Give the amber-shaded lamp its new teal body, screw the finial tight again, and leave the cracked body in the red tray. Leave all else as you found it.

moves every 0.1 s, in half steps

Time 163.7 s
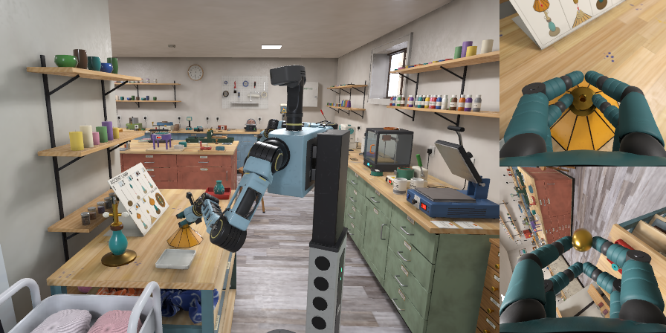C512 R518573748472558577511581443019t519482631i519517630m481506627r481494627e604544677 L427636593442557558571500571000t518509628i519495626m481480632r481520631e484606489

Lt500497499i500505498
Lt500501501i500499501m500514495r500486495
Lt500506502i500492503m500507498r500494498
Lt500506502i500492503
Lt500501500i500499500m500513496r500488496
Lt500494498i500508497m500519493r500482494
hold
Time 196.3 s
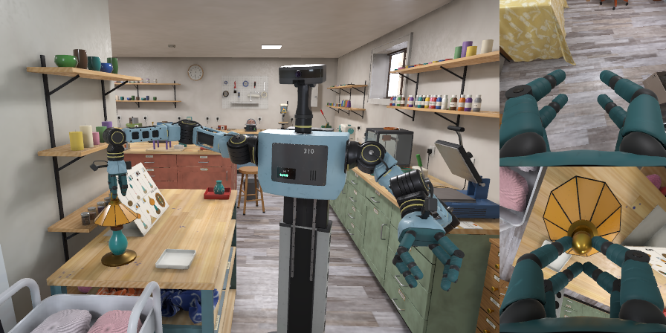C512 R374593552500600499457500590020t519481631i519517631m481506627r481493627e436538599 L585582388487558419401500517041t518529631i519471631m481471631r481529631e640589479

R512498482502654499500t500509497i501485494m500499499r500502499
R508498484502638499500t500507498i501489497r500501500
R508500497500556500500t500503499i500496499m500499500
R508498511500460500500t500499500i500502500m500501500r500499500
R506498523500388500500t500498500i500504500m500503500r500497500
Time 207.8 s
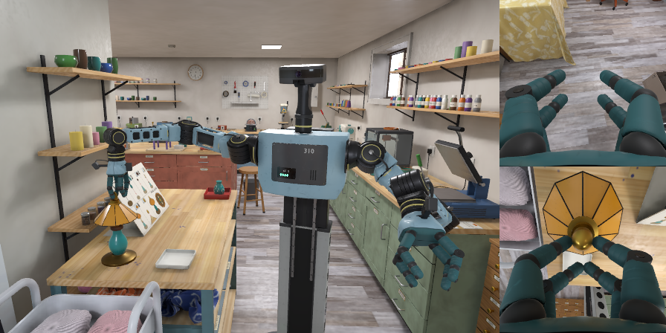C512 R376593550500600500484500599024t519479631i519520631m481509627r481493627e435538598 L586582388486558419401500517041t518529631i519471631m481471631r481529631e640589479

R493498525500354500500
R488500521500352500500t500499500i500501500m500507501r500492502
R484500519500352500500i500501500m500509502r500489503
R482498515500352500500m500510503r500489503
R481498511500352500500r500491502
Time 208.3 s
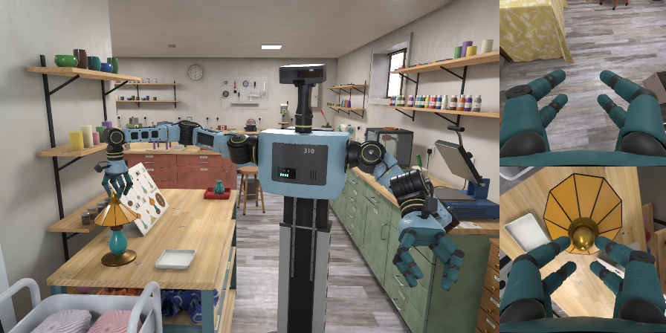C512 R372593554500600500406500534029t519478631i519523631m481519630r481482629e435539598 L586582388487558419401500517041t518529631i519471631m481471631r481529631e640589479

R479498505500352500500t500500501m500505502r500494502
R480498499500352500500t499499500m500503501
R479498495498352501500t499505500i500496500m500496500r500503501
R483498490498352501500
R484498487498360501500t500505500m500496500r500505500
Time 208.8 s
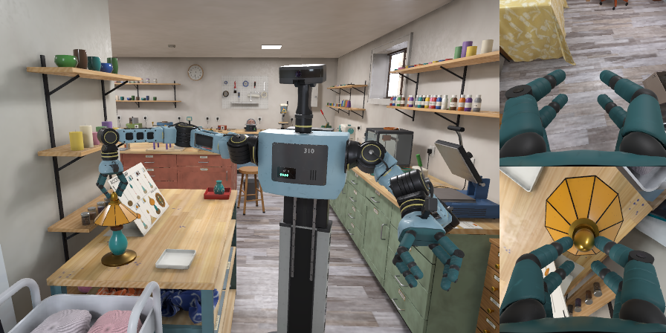C512 R367593553501600500425500434023t518482631i519521631m481518631r481481631e433541595 L585582388487558419401500517041t518529631i519471631m481471631r481529631e640589479

R492498489501400502500t500501499i500497499m500498499r500503499
R498498494501446502500t500508497i500485495m500487495r500513495
Rt500516493i500473488m500476488r500525488
Rt500521490i500468483m500471484r500529483
Rm500480489r500521488
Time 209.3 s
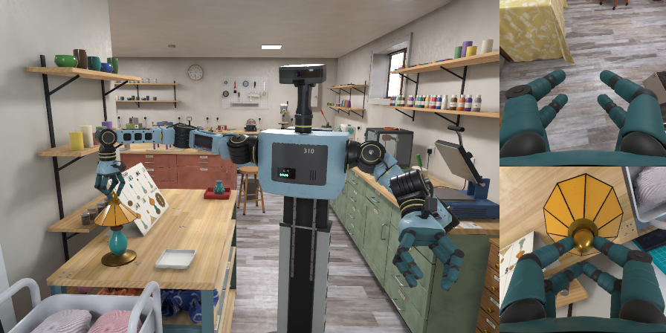C512 R366593552500600500451500413018t518484629i519519630m481505626r481495626e431542593 L585582388487558419401500517041t518529631i519471631m481471631r481529631e640589479

Rt500519492i500470486m500484492r500516491
Rt500512496i500479492m500492497r500508497
Rt500509498i500484495m500497500r500503500
R505498504500514500500t500510497i500482494m500496499r500505498
R507498507500538500500m500495497
R510498510500558500500i500481493m500494497r500506497e503504508
R511498512500572500500t500512496i500479492m500492496r500508496
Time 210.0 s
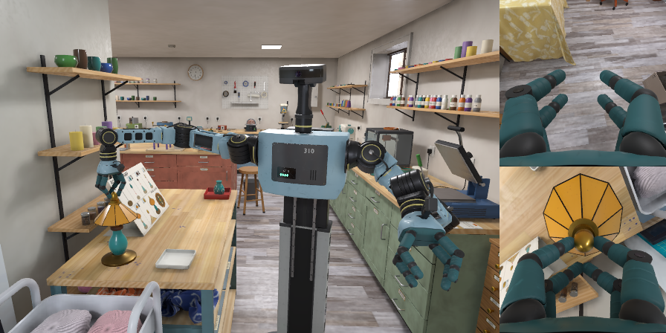C512 R367593553500600500437500422019t518484630i519520631m481506627r481494627e432541593 L586582388487558419401500517041t518529631i519471631m481471631r481529631e640589479

R512498511500576500500t500514494i500475489m500489494r500512494
R514498510500578500500t500517493i500471487m500485492r500515492
R514498510500578500500t500519491i500468484m500482490r500518489
R515498507500578500500t500521490i500465481m500479487r500521487
R515498507500576500500t500523488i500462478m500477485r500523484
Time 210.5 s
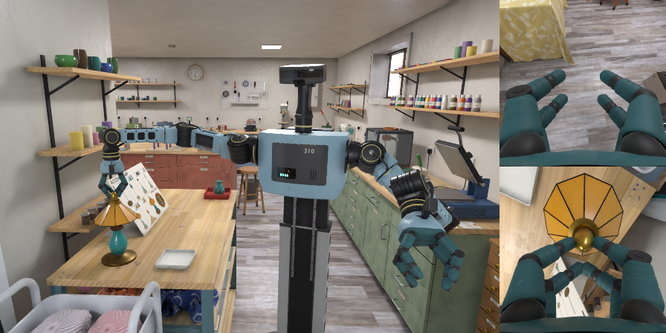C512 R369593554500600500405500467018t518484630i519519631m481505626r481495627e433541596 L586582388487558419401500517041t518529631i519471631m481471631r481529631e640589479

R515498507500576500500
R515498504500578500500
R515498504500578500500
R516498501500578500500
R516498501499578498500
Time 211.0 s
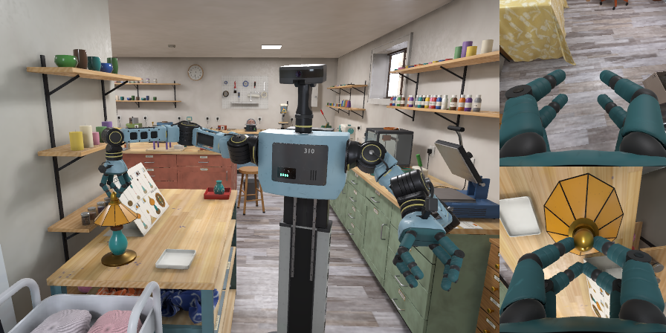C512 R372593554500600500403500522018t518484630i519519631m481505626r481495627e435539598 L586582388487558419401500517041t518529631i519471631m481471631r481529631e640589479

R514498500499578498500
R513498498499578498500
R513498498500578500500
R512498496500578500500
R510498498500566500500
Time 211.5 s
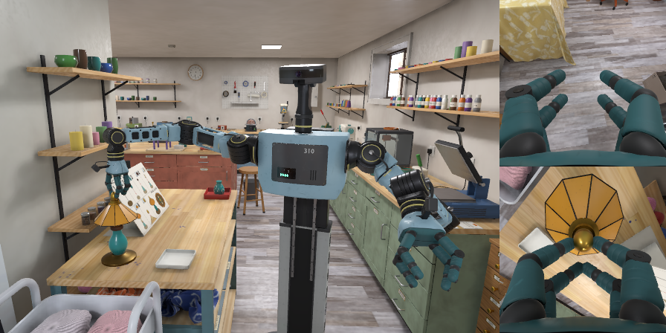C512 R374593553500600500429500571018t517484630i519518631m481505626r481495627e436538599 L586582388487558419401500517041t518529631i519471631m481471631r481529631e640589479

R507498500500542500500
hold
hold
hold
hold
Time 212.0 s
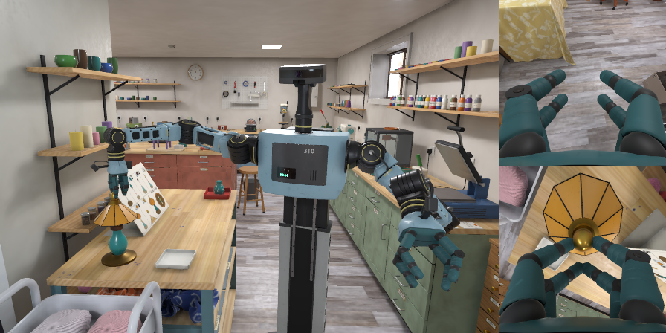C512 R374593552500600500443500582018t517484630i519518631m481505626r481495627e436538599 L586582388487558419401500517041t518529631i519471631m481471631r481529631e640589479

R502498506500488500500
R501498509500476500500
R501498509500478500500
R502498506
Rt502524488i499464478
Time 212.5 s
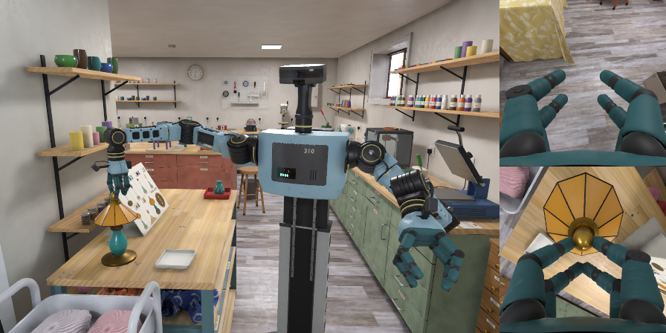C512 R374593553500600500434500575018t518484630i519518631m481505626r481495627e436538599 L586582388487558419401500517041t518529631i519471631m481471631r481529631e640589479

R503498505500498500500
Ri499464478
Ri499464478
R504498502500512500500
R504498499500536500500
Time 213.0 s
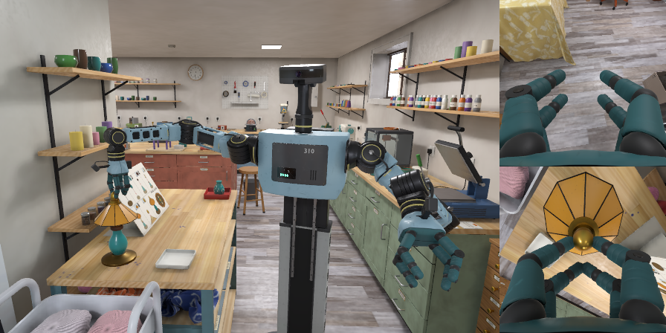C512 R374593553500600500436500577018t519484630i519518631m481505626r481495627e436538599 L586582388487558419401500517041t518529631i519471631m481471631r481529631e640589479

R507498495500558500500e499504498
R508498494500572500500e499504498
R507498493500576500500e499506498
R507498493500576500500
R501498492500576500500
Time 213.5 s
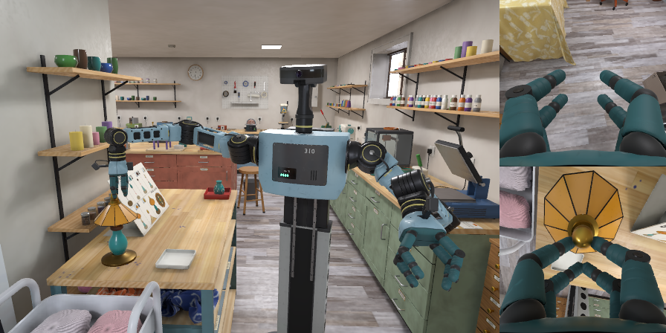C512 R376593551500600500480500598016t518484630i519516630m481505626r481495627e436538599 L586582388486558419401500517041t518529631i519471631m481471631r481529631e640589479

R498498490500578500500
R495500493500564500500t500523489i499467480
R496500498498540501500t500524488i499469481
hold
Ri499471483
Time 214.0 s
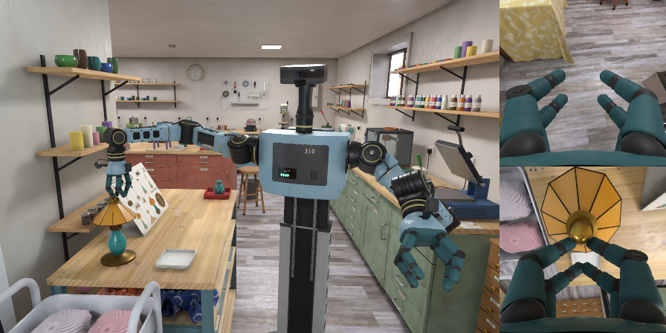C512 R376592549500600500514500599011t518485630i519512628m481505626r481495627e435538598 L586582388486558419401500517041t518529631i519471631m481471631r481529631e640589479

R495500503500502500500
hold
hold
R500500503
hold
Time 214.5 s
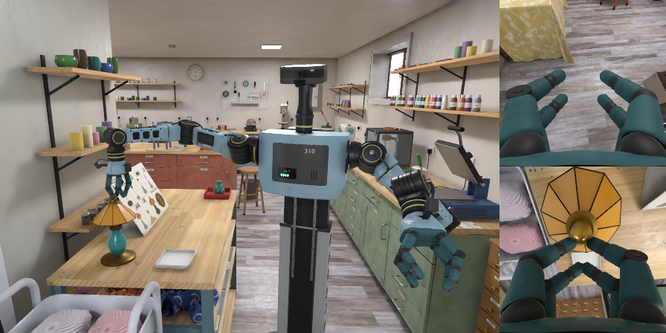C512 R376592549500600500515500599011t518485630i519512629m481505626r481495627e435538598 L586582388486558419401500517041t518529631i519471631m481471631r481529631e640589479

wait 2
Ri499472483
Rt500516493i499481490m500485491r500516490
Rt500504499i500495498m500497498r500503498
Rt500498500i500502500m500503500r500497500
Rt500497500i500503500m500505500r500495500
Rt500495500i500506501m500510501r500490501
Rt501494500i500509501m500513503r500488503
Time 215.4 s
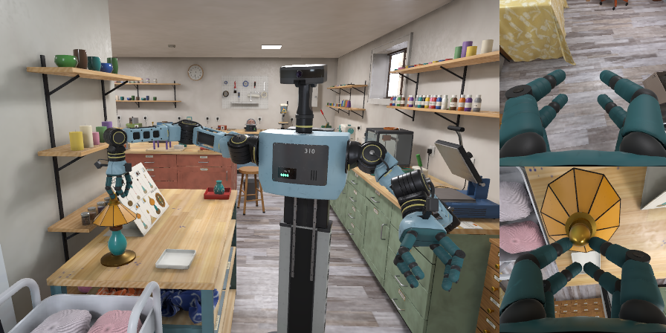C512 R376592549500600500515500599018t517480630i519515629m481508627r481491627e435538598 L586582388486558419401500517041t518529631i519471631m481471631r481529631e640589479

Rt501494500i500508501m500512503r500488503
Ri500505502m500509503r500491503
R502498503500486500500t501499500m500506502
R502498510500446500500t500502500i500501501r500497501
R500498517500406500500
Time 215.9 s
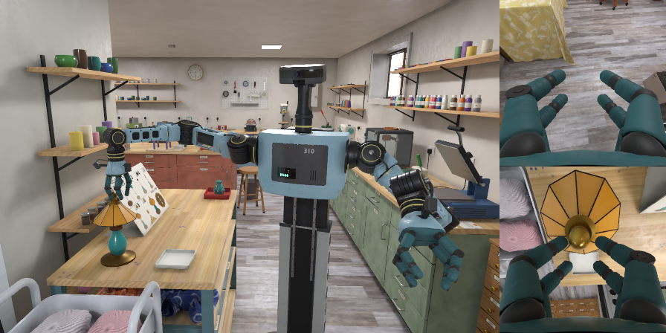C512 R375593550500600500506500600032t519474630i519523631m481523631r481478631e435538598 L586582388487558419401500517041t518529631i519471631m481471631r481529631e640589479

R496498522498376501500
R492498523498366501500
R488498521498362501500
R485498518500362500500t500500501
R483498514500362500500
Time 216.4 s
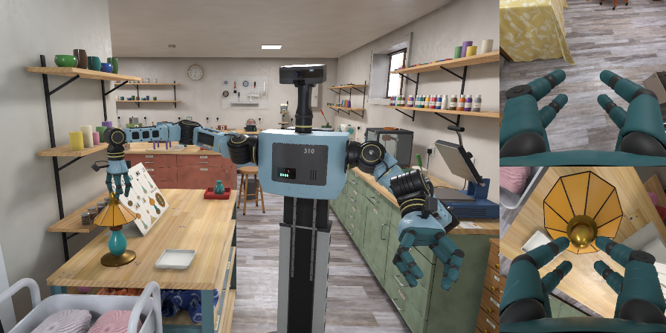C512 R373593554500600500423500564031t518476631i519523631m481523631r481477631e435538599 L586582388487558419401500517041t518529631i519471631m481471631r481529631e640589479

R482498510500362500500
R480498507500362500500
R482498503501374502500
R488498501500414503500
hold
